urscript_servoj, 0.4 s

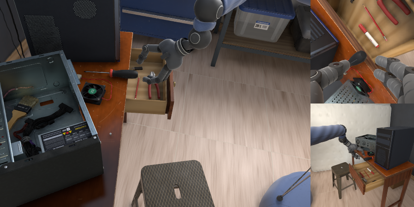R joints 113 103 -117 120 -67 -45 -2, 555 -811 745, 44 -51 -74, -3 81 -58, 50, tips 0 -37 177, 15 36 178, -15 36 178. Torso joints 490. Camera 1034 -144 1470, -42 -51 -75, -82 56 8
servoj([1.9690, 1.7919, -2.0337, 2.0899, -1.1739, -0.7810, -0.0319])
rq_move(171)
set_thumb([0.000, -0.037, 0.177])
set_index([0.015, 0.036, 0.178])
set_middle([-0.015, 0.036, 0.178])
set_torso([0.490])

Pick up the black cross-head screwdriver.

servoj([1.9176, 1.9120, -2.1188, 2.1536, -0.7084, -0.9371, -0.6122])
rq_move(170)
